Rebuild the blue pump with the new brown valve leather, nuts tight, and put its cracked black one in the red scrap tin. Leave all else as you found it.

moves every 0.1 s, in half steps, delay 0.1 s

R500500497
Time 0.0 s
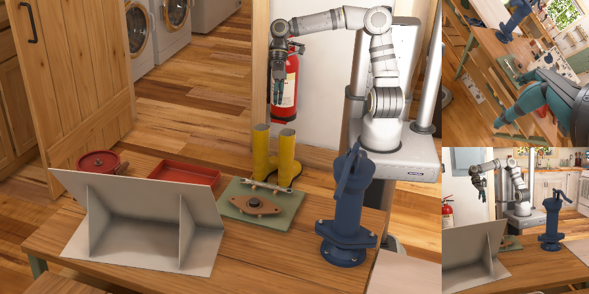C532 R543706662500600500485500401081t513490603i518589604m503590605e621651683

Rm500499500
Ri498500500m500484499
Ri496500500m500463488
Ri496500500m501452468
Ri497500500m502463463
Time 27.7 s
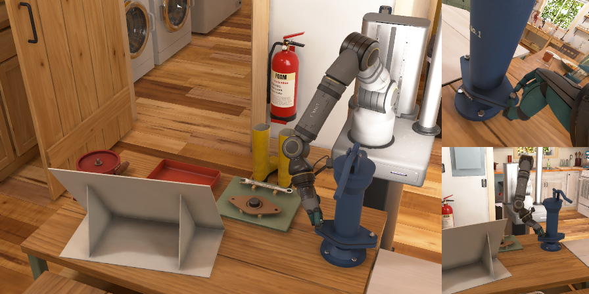C532 R562738533535592481464494407012t514520590i515553591m506537553e593638601

R504508513492634465500t500503500i500497500m499500509e568476499
R503508511493604470500t500505500i500495500
R502506507493570482500t500505500
Ri500497500
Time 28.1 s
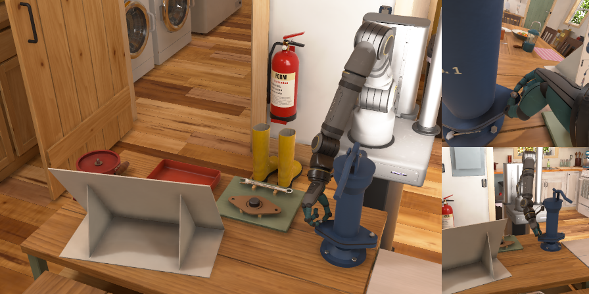C532 R562739534529586458416502446008t515524590i515551592m505536561e600635602

Ri500500499
R497504500500502500500t500499499i501498499
R499504499503484503500t500502498i501495498m500500498
R497504497507450513500t500505497i501492497m500500497
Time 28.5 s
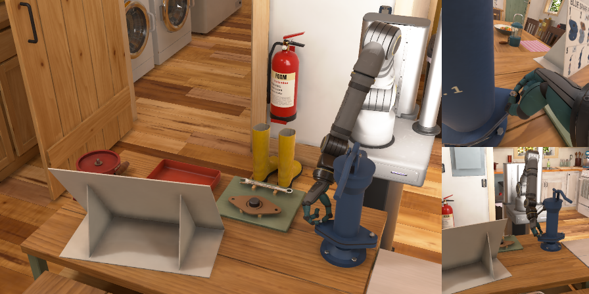C532 R562739534525584452409504459005t515526590i516551591m505537562e603635601

R499502496512416522500
R500502494513392530500t500506498i501492497m500500497
R500500494512380531500e443522498
R499500496505374524500m500500497
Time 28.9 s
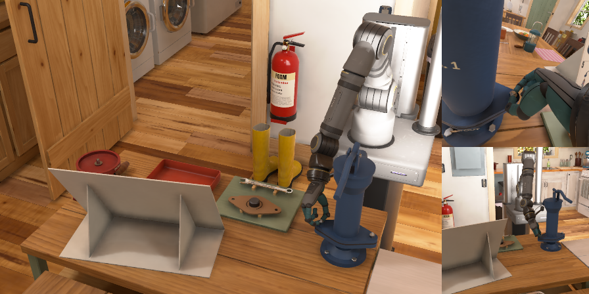C532 R562739534531588465426499432003t515527589i515549591m505537559e597636602

R499502496500372517500
R499504499497370509500m500500497
R500504500496370501500
R500504500493370490500t500507497m500500498
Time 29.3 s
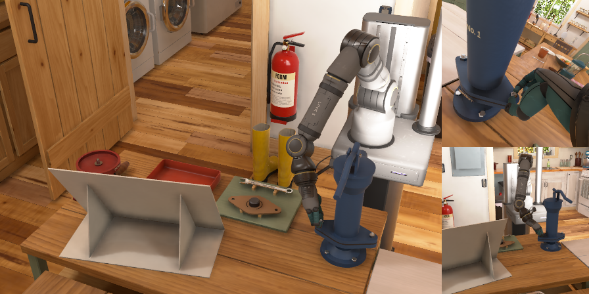C532 R562739533535593488483494402003t515526590i515548591m505537556e589641599

R500504500491374477500m500501498
R501504499493378470500
R501504499494388466500
R501504499498416473500
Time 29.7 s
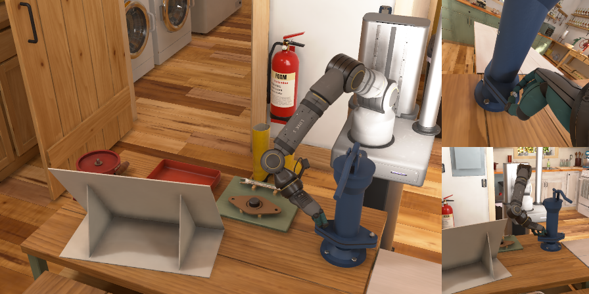C532 R562738534543589514553488416004t516527590i515548592m505537553e576663588

R501504501498448482500t499505498i501494497
R501504501498474490500t499502499i501498499
Rt499499500i500499500
R501502501499494496500t499498500i500501499
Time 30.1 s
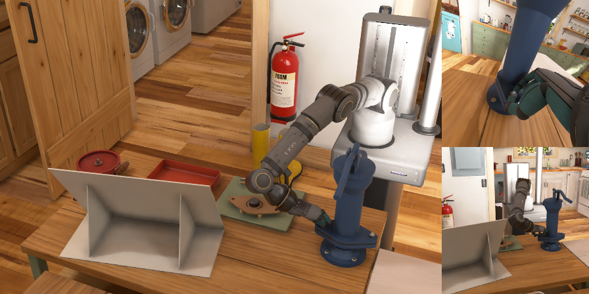C532 R563738534545585527574482435004t517527589i515549592m505538553e573676585

R501502501500498497500t499497500i500501499
R499502501500522506500t499496501i500502499
R497500503499552516500t499494502i500502500
R497500506500580525500i500502500
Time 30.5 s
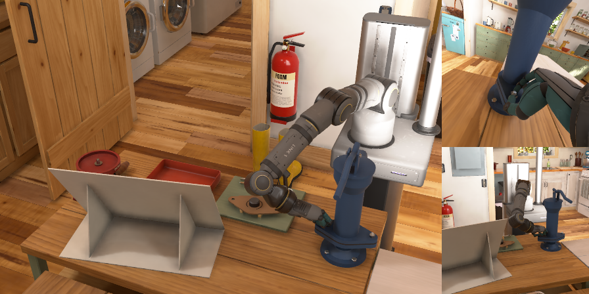C532 R563739534546585528574481435006t517526588i515551592m505538553e573676586

R499500507505604530500t498494502
R500500508509624531500t498495502
R500500508513640521500
R500502511513648510500
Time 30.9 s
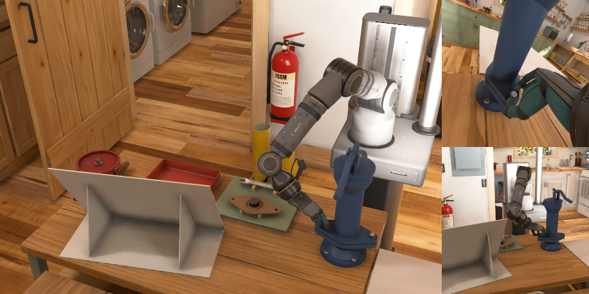C532 R562739533540591504529491405012t516521590i515553592m505538553e583649594

R500502511510652496500
R502504513507652484500
R502504513501648473500t500501500
R503506514494642466500t499501500i500499500m500499507
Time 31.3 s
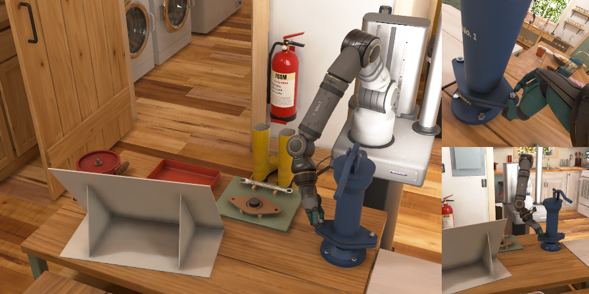C532 R562738533534591477453495412014t515519591i515553592m505538553e594637602

R503506511491616469500t499507500i500495500m500499509
R503506508490586476500t499510500i500497500
R501504504494550486500t499503499i500498499
Rt500503498i501496498m500500499
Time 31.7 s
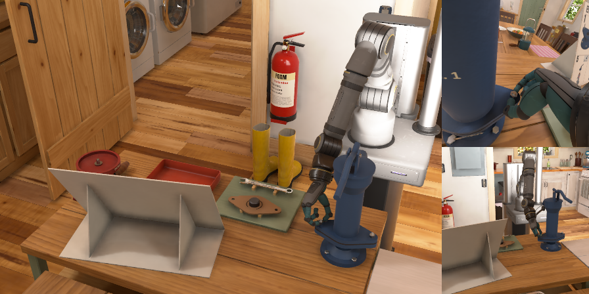C532 R562738534527585454412504453005t514526591i515550592m505536561e602635602

R499504499499506499500t500503497i501493497m500500497
R497504497501496501500t501504498i501494497
R497502497506470508500t501505498i501492497m500500497e482504502
R499502496510436518500t501505498m500500497
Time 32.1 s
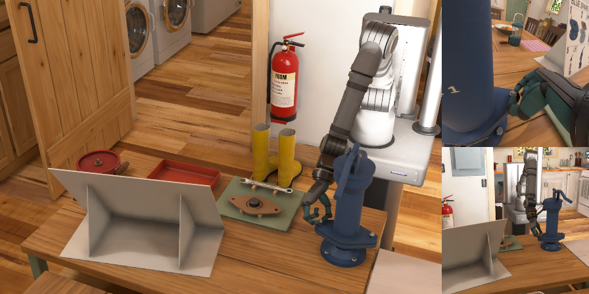C532 R562739534526584452409505459004t514527589i515549591m505536559e602635601

R499502496513404527500t501506498
R500502494512384531500m500500497e442518505
R500502494506374528500
R500502494502370521500m500500498
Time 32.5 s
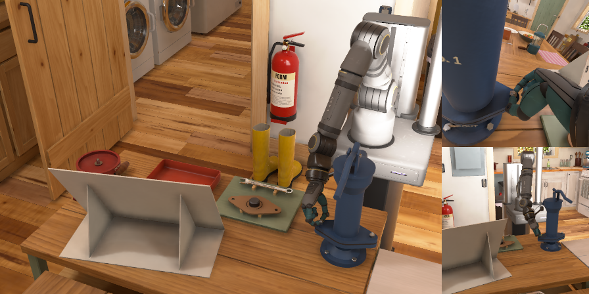C532 R562739534531590468431499428003t514527589i515549591m505536556e596636603

R501502496497370511500
R500504497497370506500m500501498
R500504500494370494500
R500504500491372483500
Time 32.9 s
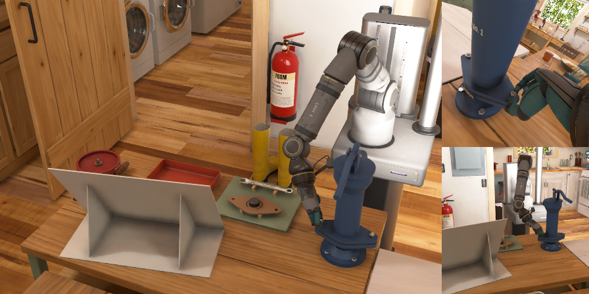C532 R562739533536593494500493400004t515527590i515548591m505537553e585645597

R501504499493376473500
R501504499494382466500
R503504500497400469500
R503504500497432477500
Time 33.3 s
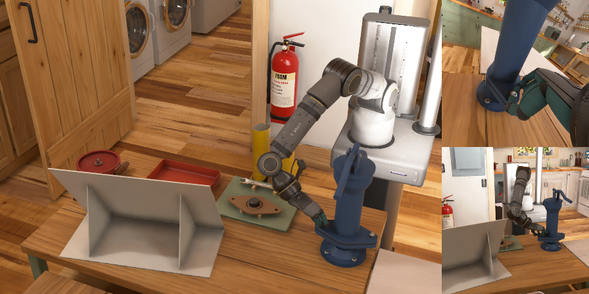C532 R562739533543589514553488416004t516527589i515548591m505537553e577660590

R503504503498462487500t499503499i501496498
R501504501498482493500t499500500i500499499
R501502501t499498500i500500499
R501502501499494496500t499497501i500501500
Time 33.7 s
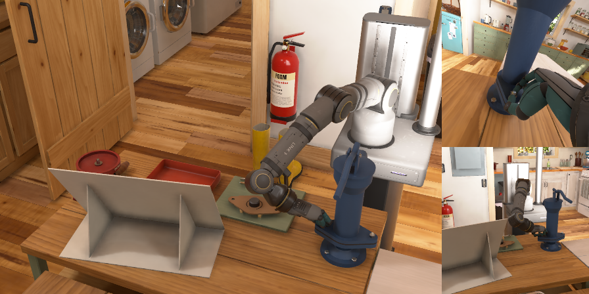C532 R563739534545585528574482435004t517527589i515550592m505537553e573675586

Rt499496501i500501500
Rt499495501i500502499
R500500500499498499500t499494501i500502499
Rt499494502
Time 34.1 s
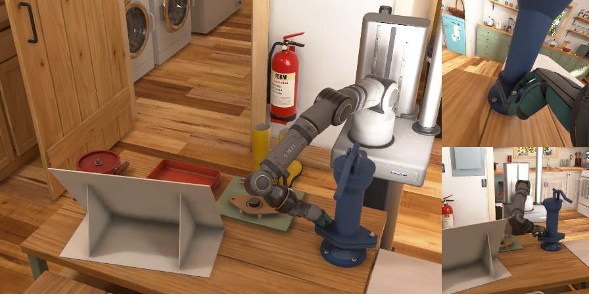C532 R563739534545584529575481437007t517525588i515552591m505537553e572677586

R501500499
Rt499497502
Rt498497501
R501502499500512503500
R500502500500540511500t498498501
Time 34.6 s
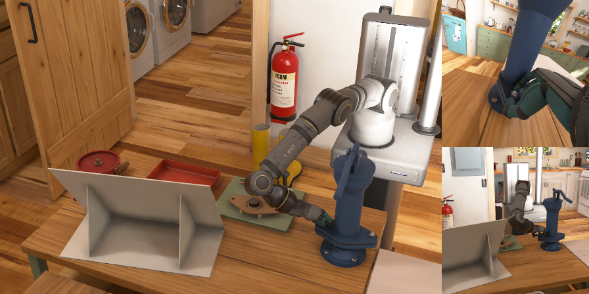C532 R563738534545584529575481437012t516521589i515553591m505537553e572677586

R499502501500568520500
R499500504502594527500
R500500506506616531500t498499501
R500500508510632527500t499500501
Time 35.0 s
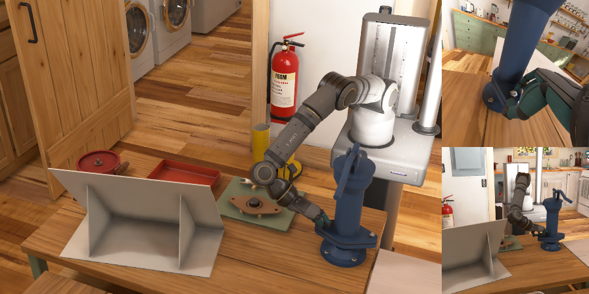C532 R562739533544589513552487415012t515520589i515553591m505537553e578657591

R502502510513644518500e579374568
R500502511513650504500t500501501
R500502514508650491500t501501500
R500504514504648479500
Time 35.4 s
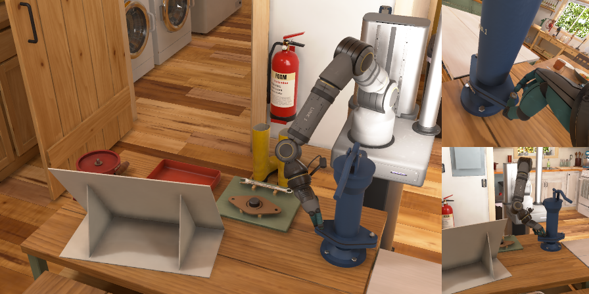C532 R562738533536592487482494402012t515521590i515553591m505537553e589640601

R502504513498642470500t501502500i500502501m500499502e568462513
R503506511492632465500t499503501i500498501m500499510e572478492
R503506508490604470500t499504501i500496501
R500504506490572482500t499505500i500495500
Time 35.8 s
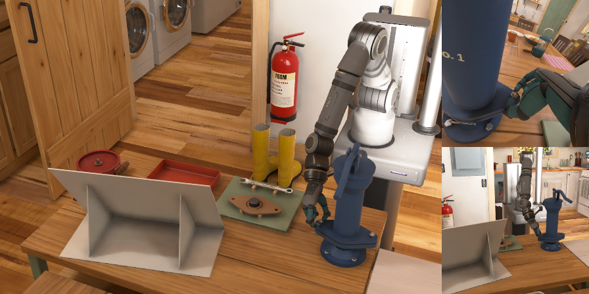C532 R562738533531588464425500433010t515523590i515554592m505536556e597635603

Ri499500500
R499504501497516497500t500503500i500501500
R499504501500502500500t500499499i500498499
R496504501503488503500t501501498i501495498m500500498
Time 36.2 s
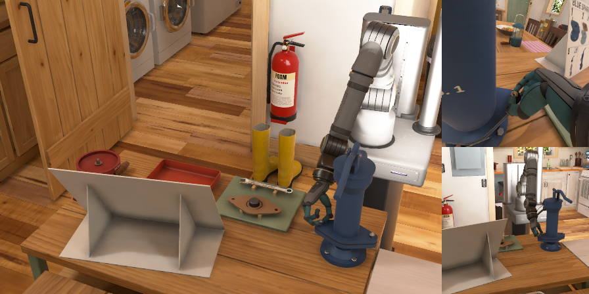C532 R562738533526584452409504459005t514527591i515551591m505536563e603635601

R494504500509456511500t501504497i501492497m500500497
R496502499513422521500t501506497i501492496
R497500497513396530500t500506498m500500497
R499500496512382531500i501493497m500500497e439522505
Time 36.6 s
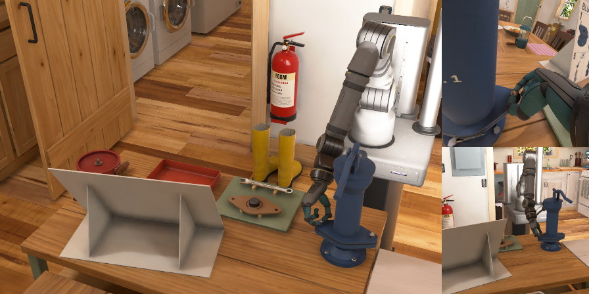C532 R562739534529587459417502445004t515527589i515549591m505536560e599635602

R500500494503374525500
R500502494500370517500t500504499i501494498m500500497
R499502499497370509500
R497504500496370501500m500500497
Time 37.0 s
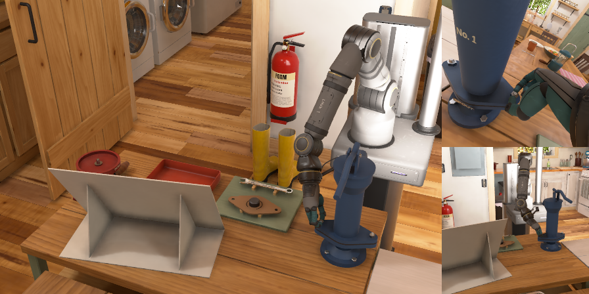C532 R562739533534593485473494404003t515527590i515548591m505536556e588641600

R497504500493370490500t499506498i501495498
R497504500491374480500
R499504499493380470500t499508497i501493497m500501499
R500504497495388468500m500501499
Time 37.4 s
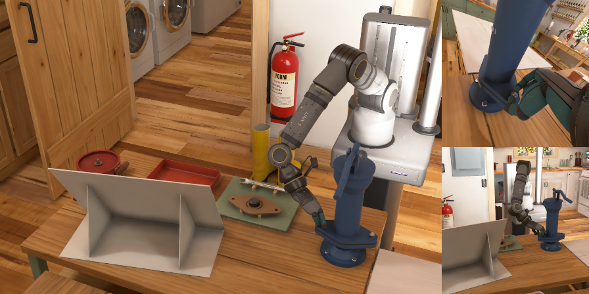C532 R563739534541591507539490408003t516527590i516548591m505536554e578656592

R500504497497412472500
R500504500500444480500t498507497
R500504500500470489500t498503499i500497499
Rt499499500i500500499
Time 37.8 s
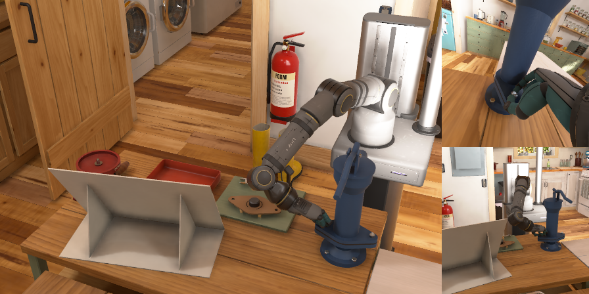C532 R563738534545586525571483432003t518528590i515548592m505537553e573672587

R500502500499492496500t499498500i500501499
Rt499497500i500501499
R500500500499516504500t499496501i500501500
R499500501499546513500t499494502i500503500
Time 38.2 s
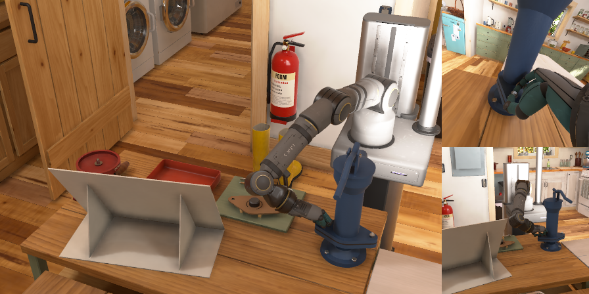C532 R563739534545584529575481437004t518527589i515550591m505537553e572676586

R496500504500574523500t498494502
R497500506503600528500t498494501
R499500507507622532500t497494501
R500500508512638525500
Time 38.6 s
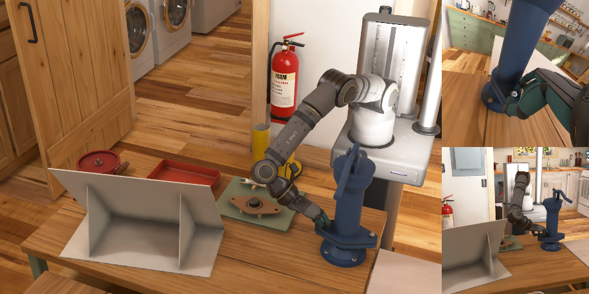C532 R562739533543589512548488413010t517523589i515553592m505537553e578655592

R500502511513648513500
R499502513510650498500
R497502514507650487500t501501500
R500504514503646477500t501503500i500501500m500499502
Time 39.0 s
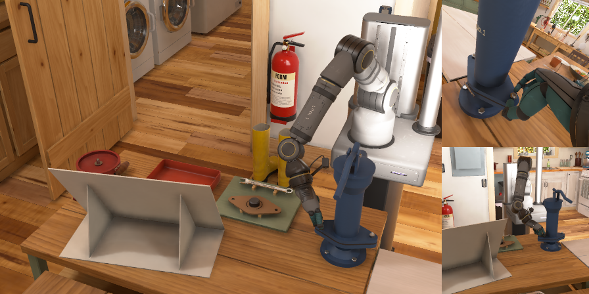C532 R562738533536592485476494403014t515519590i515553592m505537553e590639601

R503506514498640467500t500505500m500499505
R504508513491624466500t498504500i500495500m500499509
R503506508490594473500t498505500i500495500
R501504504491560483500t499504500i500495500
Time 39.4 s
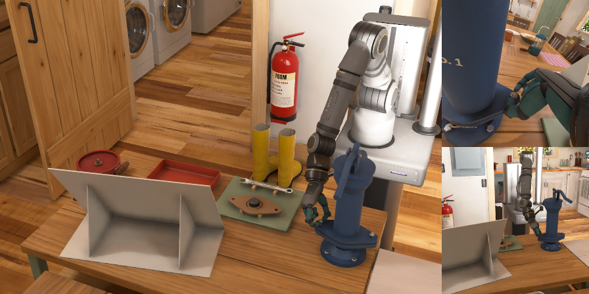C532 R562738533531587462422500437009t515523590i515553592m505536558e597635603

Rt500504500i500501500
R499504499499510499500i500501500
R499504499501500501500t500499500i500499500
R497504497504480507500t500501499i500495499m500500499
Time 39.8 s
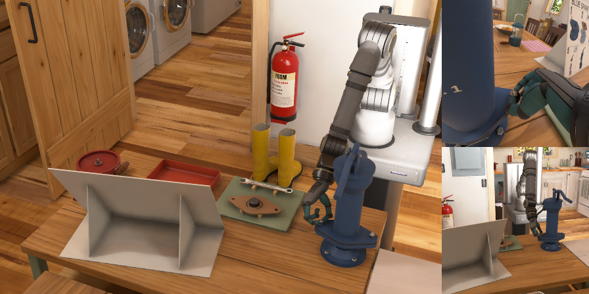C532 R562738534526584452409505459004t514527591i515551591m505536562e601634602

R496502496510446515500t501504497i501493497m500500497e463506509
R496502496513412524500t501506497i501492497
R497502494513388530500t501507497i502492497m500500497
R499500496510378530500m500500497e439526499
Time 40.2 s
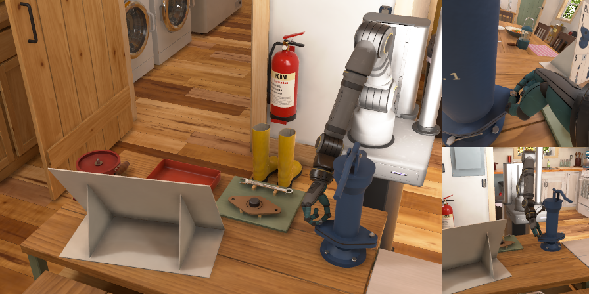C532 R562739534529587461418501442003t515527590i515549591m505536560e598635603

R500502494503372523500
R501502496499370513500m500500497
R500504497497368506500
R501504499494368497500
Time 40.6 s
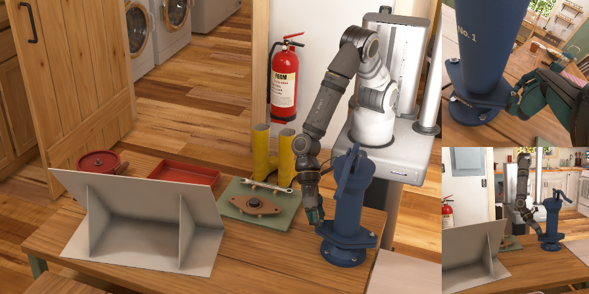C532 R562739533535593486478494403003t515527590i517547591m505536556e586641600

R500504500491370489500m500500498
R501504499490374476500
R501504499494378469500
R503504497495390468500i500493496m500501499
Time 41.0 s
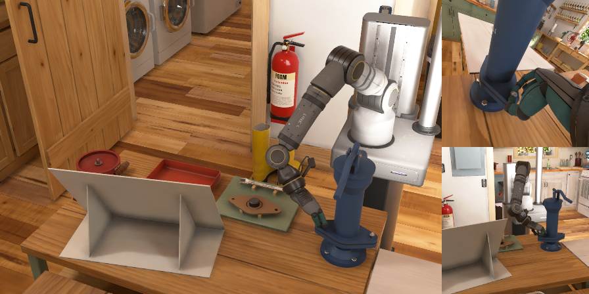C532 R562739533541591506535490407003t516527590i517548592m505536554e579652594

R503504500498420476500
R503504503500452483500t499505498i500495497
Rt499501499i501498499m500499500
R501502501500490494500t499499500i501500500
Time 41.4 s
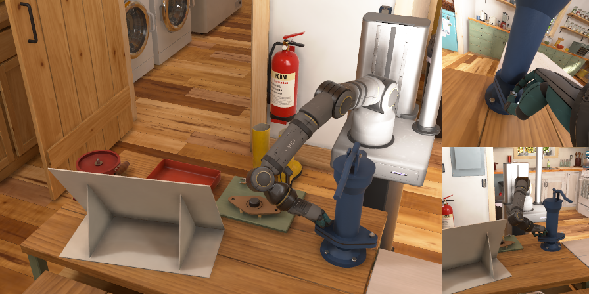C532 R563738534545585527573482434003t517527589i515548592m505537553e572675586

R501502501499494496500t499498501i501501500
Rt499497501i501501500
R500502503500496497500t499496501i501502499
Rt499494501i500503499
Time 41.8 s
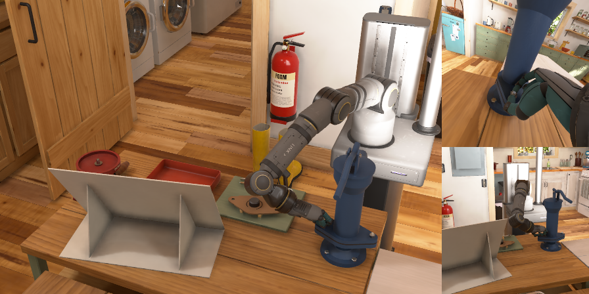C532 R563738534546584528575481436004t517527589i516550593m505536554e572676586

Rt499494501i500503499
Rt499494501
Rt498496501
Ri500500501
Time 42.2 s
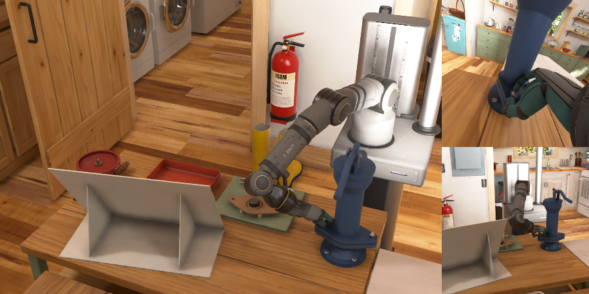C532 R563739534546584529575481437011t517521589i517553591m505536554e572677586

R500502500499506501500
R500502500499530510500i500499500
R500502503499558518500
R500500506500584525500t498499501
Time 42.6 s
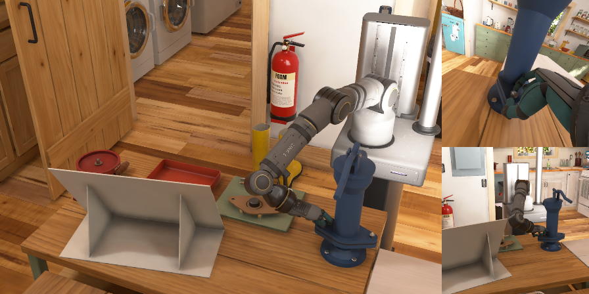C532 R563739534546585527573481434012t517521589i517553592m505536554e572675587

R499500507505608530500t498499501
R500500508510628530500t498500501e572350567
R500502508514644520500
R500502511513650507500t500501500
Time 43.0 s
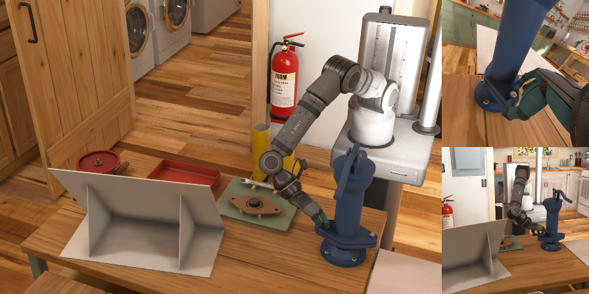C532 R562738533540592502526491404012t515520589i517553592m505536554e582647597

R500504514510648493500t501501500i500501500m500500501
R500504517507644484500t501502500i499502500m500500503
R502506516503638475500t501503500m500500505e568460516
R503508514495632468500t499502501i498500500m500500507e579474491
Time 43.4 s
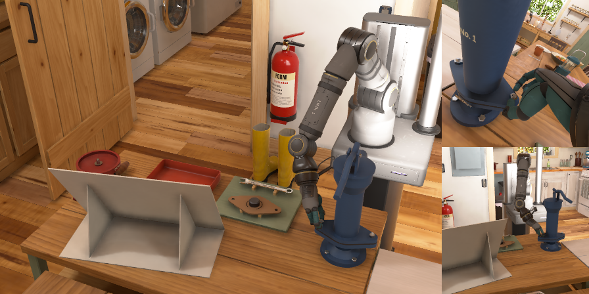C532 R562738533534591476451495413011t515521590i516554592m505536555e592637604

R504508510491612469500t499504501i499495500m500501506e576486476
R502504507490584476500t499504501
R499504504493552487500t500505500i500495500
Ri500501500
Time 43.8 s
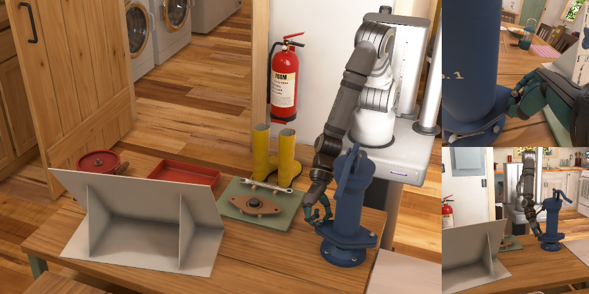C532 R562738534529585456414503450007t514525591i515551592m505536562e600635602

R499504499499508499500
R499504499501498501500t500499499i500498499
R497504497506472508500t500502498i500494498m500500498
R496502496512438517500t500505497i501491497m500500497
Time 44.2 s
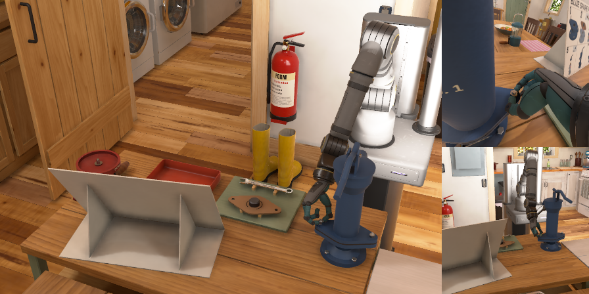C532 R562739534526584452409505459005t515527590i515551591m505537562e602635601

R496502496513406527500t501506497e439512516
R497502494513384532500m500500497
R498500493507376530500t501505498i501494498m500500497
R501502493502372521500t500502500i501496499
